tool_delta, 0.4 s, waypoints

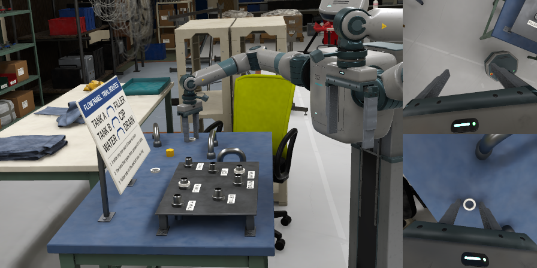R -81 711 2399, 0 100 0, -63 0 -78, 58. L 329 375 1221, 0 100 0, -36 0 93, 128. Base. Camera 725, -1 28 96, 100 5 0

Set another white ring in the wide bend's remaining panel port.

R500500500500500500473 L500500500500500500500 B500500500
